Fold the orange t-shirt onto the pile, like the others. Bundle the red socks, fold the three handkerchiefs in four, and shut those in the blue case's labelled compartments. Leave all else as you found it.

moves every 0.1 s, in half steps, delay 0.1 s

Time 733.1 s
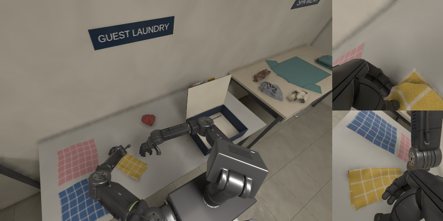C550 R481734352517599503403517485024t513521605i517558605m504557605r490558602l477559591e568684376 L422774367504600497582495443014t513474605i518445605m503448605r489448602l477447592e436684294

L507500495t500494500i500505500m500505500r500506500l500505500
Lt500494500i500505500m500506500r500506500l500506500
L507500495t500494500i500506500m500506500r500506500l500506500
Lt499493499i500506499m500506499r500506500l500506500
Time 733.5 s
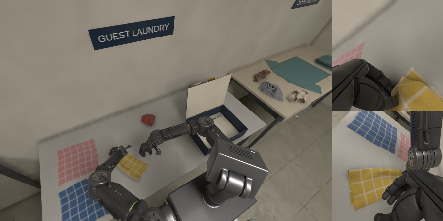C550 R482734352517599503403517485024t513521605i517558605m504557605r490558602l477559591e568684376 L423774367504600497582495443003t513469605i518451606m503454606r489456603l477455592e436684293

L506500497t499492499i500507499m500507499r500506500l500506500
L506500497t499492499i500506499m500507499
Lt499495499
L507502495t499497499i500507499
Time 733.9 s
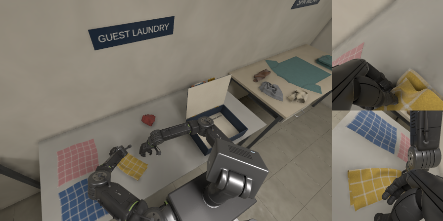C550 R481734352517599503403517485024t513521605i517558605m504557605r490558602l477559591e568684376 L423774367504600497582495443000t513467606i518455606m502458607r489461603l476460592e436684293

Li499507498
L507502495t500488497i499504499m501504498
L505502496t500482495i499505498m501505498
Lt501479493i499506497m501505497
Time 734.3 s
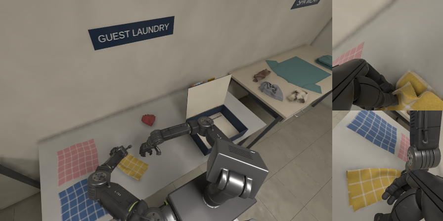C550 R482734352517599503403517485024t513521605i517558605m504557605r490558602l477559591e568684376 L424774366504600497582495443000t513468606i518456606m503459606r489462603l477460592e436684293

Lt501481494i499508497m501506497
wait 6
L501502498500500500500
hold
hold
hold
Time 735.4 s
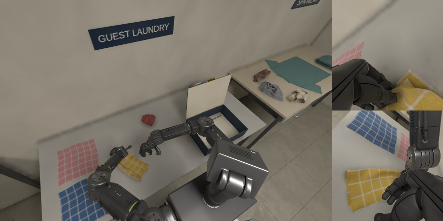C550 R482734352517599503403517485024t513521605i517558605m504557605r490558602l477559591e568684376 L424774366504600497582495442000t513464606i518454607m503462605r489462603l477460592e436684293

hold
L504492498502500501500
L505480496502500504500
L508462493505500507500
L512450491506500510500e485470487
L519442488507500511500
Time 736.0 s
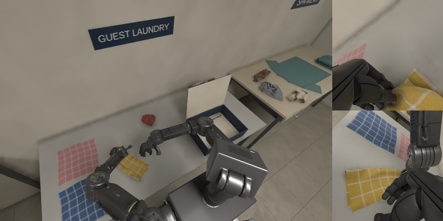C550 R481734352517599503403517485024t513521605i517558605m504557605r490558602l477559591e568684376 L425770366501600499582498442000t513463605i518453607m503463605r489462603l477460592e434681290

L521444484507500511500
L526446483507500511500
L530450480507500511500
L536454477507500511500
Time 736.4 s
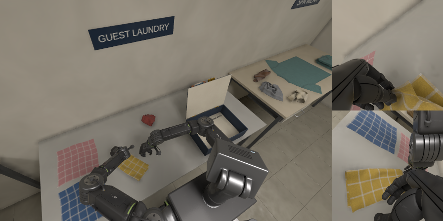C550 R481734352517599503403517485024t513521605i517558605m504557605r490558602l477559591e568684376 L428761363494600504581507442000t513463605i518453607m503463605r489462603l477460592e430677286

L541460473507500511500
L543464470507500511500e494490490
L545470471507500511500e495488493
L538476474507500508500
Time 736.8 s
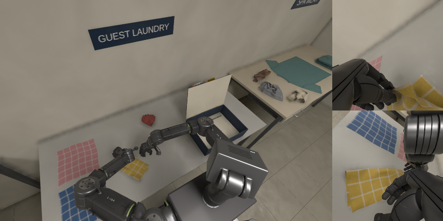C550 R481734352517599503403517485024t513521605i517558605m504557605r490558602l477559591e568684376 L434754359487599509581515443000t513463605i518453607m503463605r489462603l477460592e429674283

L533484480505500507500
L528488488
Rm499504501r500502501 L525492493
hold
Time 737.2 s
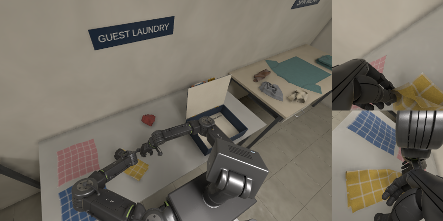C550 R482734351514599504402514484022t513521605i517558605m504554605r490556602l477559591e570685376 L437752356488599510583516446000t513463605i518453607m503463605r489462603l477460592e428674282

Rm498506501r500502501
hold
Rm498506501
hold
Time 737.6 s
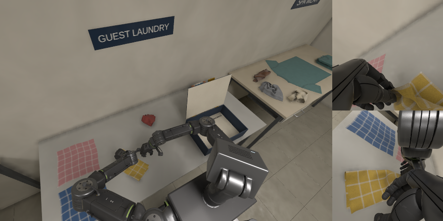C550 R482734351513599504402513484023t513521605i517558605m503556605r490558603l477559591e571685376 L438751355489599509583514446000t513463605i518453607m503463605r489462603l477460592e428674282

Rr500501499
Rm499504500
hold
Rm500504500
Rm500503500
hold
hold
Rm500502500
Rr500501501
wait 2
Rm500502501
Rm500501501r500499500
hold
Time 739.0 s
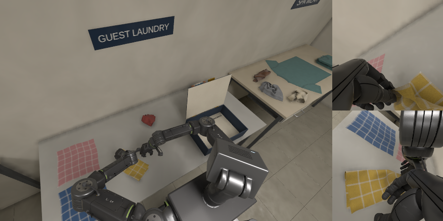C550 R482734351513599504402514484024t513521605i517558605m503557606r490557602l477559591e571685376 L438751355490599509583513446000t513463605i518453607m503463605r489462603l477460592e428674282

hold
Rr500500499
Rm499502500
hold
hold
hold
Rm499502500
hold
Rr500502501
hold
hold
hold
hold
hold
Rm500502500
hold
hold
hold
hold
Rr500500499
hold
hold
Rm499502500
hold
Rr500501501
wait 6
Rm500503501
hold
hold
hold
R504500505498504492500 L508500502
R514500508 L503504506504508514500
R529500510497506494500m499501500 L491510511501508510500
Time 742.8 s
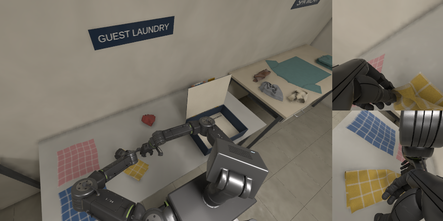C550 R483734352514599504402514485025t513521605i517558605m503559606r489558602l477559591e571685376 L438751356489599509583514445000t513463605i518453607m503463605r489462603l477460592e428674282

R544500512497506498500 L480514514499506506500
R555500509497506501500m500499500 L473516519499504502500
R557502510m501498500e555496513 L473516519497502498500
R556504512499506502500 L473522519496502495500
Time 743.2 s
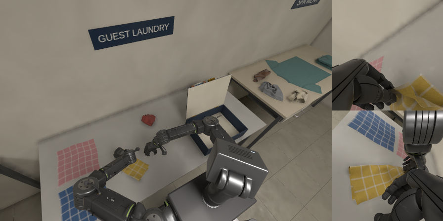C550 R491735353514599503402514488025t513521605i517558605m503558606r489558602l477559591e579685378 L434754359489599508581514443000t513463605i518453607m503463605r489462603l477460592e429675284

R555504513499506502500 L473526519495500493500
R555506513499508502500 L473532519495500493500
R552506514499506502500 L475532520496500491500
R549506512499506502500 L476534518494500490500
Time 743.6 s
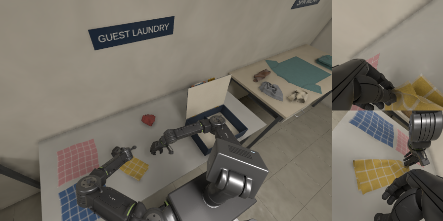C550 R499736356512599502401512491024t513521605i517558605m504557606r489558602l477559591e587685379 L430759362493600505581509443000t513463605i518453607m503463605r489462603l477460592e430676285

R544504512499506502500 L477536516494500490500e515516525
R539504509 L478540515493500492500e518516529
R533502507499504502500 L479542513493500492500e520518530
R525502505 L482536511495500493500
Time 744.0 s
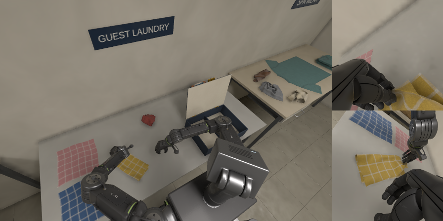C550 R507737358511599501401511494024t513521605i517558605m504557606r489558602l477559591e597685379 L425767366500600500582500442000t513463605i518453607m503463605r489462603l477460592e433680290

R519500504 L486526508497500494500
L493514505
hold
hold
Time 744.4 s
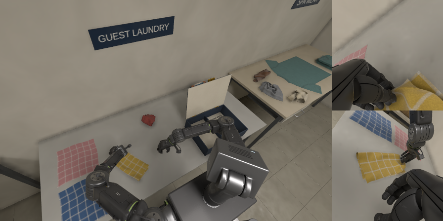C550 R509737358511599501401511495024t513521605i517558605m504557606r489558602l477559591e600685379 L423771367503600498582497442000t513463605i518453607m503463605r489462603l477460592e435682292

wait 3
L500498496
L500500496
hold
hold
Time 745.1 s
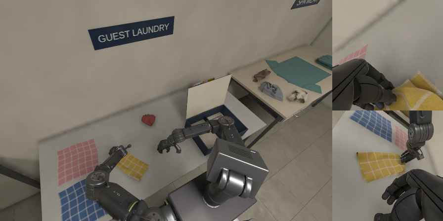C550 R509737358511599501401511495024t513521605i517558605m504557606r489558602l477559591e600685379 L423771367502600498582497442000t513463605i518453607m503463605r489462603l477460592e435682292

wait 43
L497498501
L496498502t501494498i499503499m500494502r499493501l498494501
L494496503t500515502i500486501m498476504r497478503l496479503
L496494502t500533501i499474500m499463502r498464501l499464499
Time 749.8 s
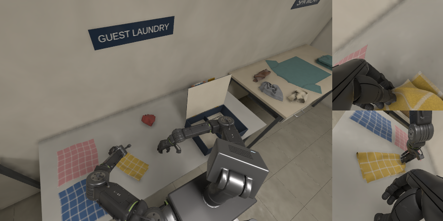C550 R509737358511599501401511495024t513521605i517558605m504557606r489558602l477559591e600685379 L422771367502600498582497442000t513463605i518451607m503458606r488455604l474454594e435682292

L497490501500500500500t501533500i500471498m499465500r501468499l502469497
L500488500t500527497m501480497r502483498l504480496
L505482496t500513497i500490498m501490497r503491498l503492498
L508478493m501496499l501494498
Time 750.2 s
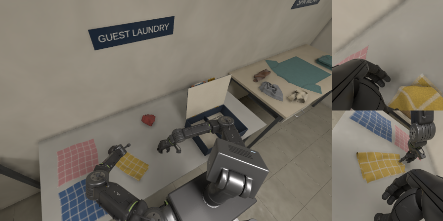C550 R509737359511599501401511495024t513521605i517558605m504557606r489558602l477559591e600685379 L422769368503600498582497442061t513497605i518423605m503424605r489425603l477424591e435681292

L513474489
L516474488t500501500r500498499
L520476486501500503500
L521480487504500505500
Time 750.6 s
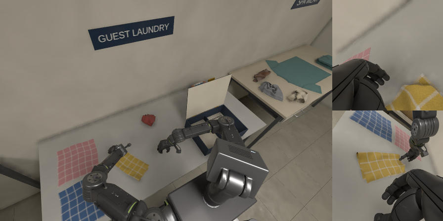C550 R509737358511599501401511495024t513521605i517558605m504557606r489558602l477559591e600685379 L424766366502600498582497442065t513500604i518422605m503421605r490422602l477421590e433679290

L515486490
hold
hold
hold
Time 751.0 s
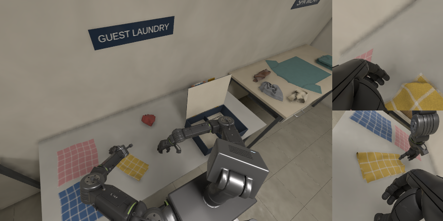C550 R509737359511599501401511495024t513521605i517558605m504557606r489558602l477559591e600685379 L426764365500600500582500442066t513500604i518422605m503421605r490421602l477421590e432678288

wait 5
L505502496t500497500i500501500r500502500l500501501
L510508494t500492501i500504501m500502500
L516516493501500503500t500498500i500501500m500501500r500502500
L519522490t500494500i500503500m500502500e507510511
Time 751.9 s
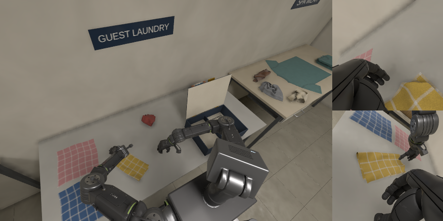C550 R509737358511599501401511495024t513521605i517558605m504557606r489558602l477559591e600685379 L426764365500600500582500442062t513497604i518423605m503422605r490422602l477422591e432678288

L522524490t500502500i500500499
L521526491t500502500
L516528493i500499500
L507530495
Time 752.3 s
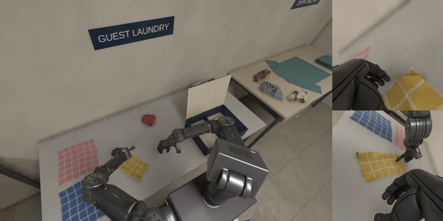C550 R509737359511599501401511495024t513521605i517558605m504557606r489558602l477559591e600685379 L430769363499600500582501442060t513496605i518425605m503423605r490423602l477422591e433681290

L504526498
L501520498
L501510498
hold
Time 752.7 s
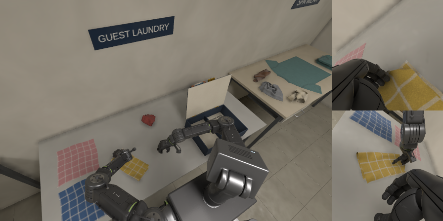C550 R509737359511599501401511495024t513521605i517558605m504557606r489558602l477559591e600685379 L430774363499600500582501442061t513497605i518424605m503423605r490423602l477422591e435684290

hold
hold
L502500497t500496500i500505500m500505500r500506500l500508501
L505500496
Lt500496500i500505500m500505500l500507501
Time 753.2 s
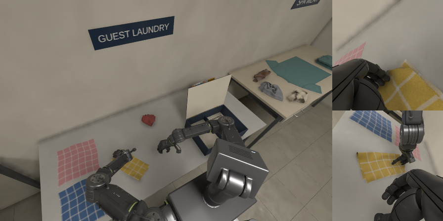C550 R509737358511599501401511495024t513521605i517558605m504557606r489558602l477559591e600685379 L430774363499600500582501442059t513496605i518425605m503424605r490424602l477424591e435684290

L506498494t500496500i500505500m500505500r500505500l500505500
L506498494t500496500i500505500m500505500r500505500l500505500
L507498495t500496500i500505500m500505500r500505500
L506500497t500496500i500505500m500505500r500505500l500505500
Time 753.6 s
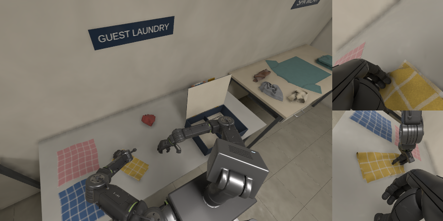C550 R509737358511599501401511495024t513521605i517558605m504557606r489558602l477559591e600685379 L431774362499600500582501442048t513492605i518431605m503430605r490431602l477433592e434684290

L506500497t500496500i500505500m500505500r500505500l500505500
L506498494t500496500i500505500m500505500r500505500l500505500
L506498494t500496500i500505500m500505500r500505500l500505500
L506500494t500495500i500505500m500505500r500505500l500505500
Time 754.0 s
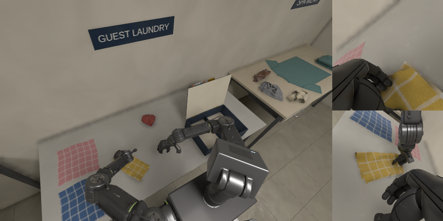C550 R509737358511599501401511495024t513521605i517558605m504557606r489558602l477559591e600685379 L432774362499600500582501442037t513487605i518438605m503437605r490438602l477439592e434684290

L505500496t500495500i500505500m500505500r500504500l500505500
L506500494t500495500i500505500m500505500r500505500l500505500
L506498494t500495500i500506500m500505500r500504500l500505500
L506500494t500495500i500506500m500505500r500504500l500505500
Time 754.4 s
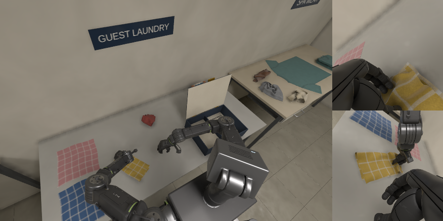C550 R509737358511599501401511495024t513521605i517558605m504557606r489558602l477559591e600685379 L433774361499600500582501442026t513482605i518443605m503442605r490443602l477445592e434684289

L506500497t500494500i500506500m500505500r500505500l500505500
L506500497t500494500i500506500m500505500l500505500
L507500495t500494500i500506500m500505500r500505500l500505500
L506500494t500494500i500506500m500505500r500505500l500505500
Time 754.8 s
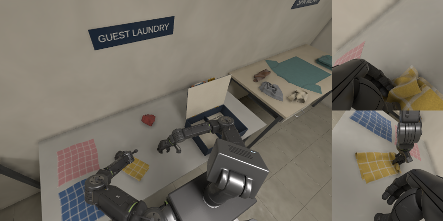C550 R509737358511599501401511495024t513521605i517558605m504557606r489558602l477559591e600685379 L434774360499600500582501442016t513477605i518449606m503448605r490448602l477451592e434684289

L506500494t500494500i500507500m500505500r500505500l500505500
L506500494t500493500i500507499m500506500r500505500l500506500
L507500495t500493499i500508498m500506500r500505500
Lt500491499i500507498m500506499r500505500
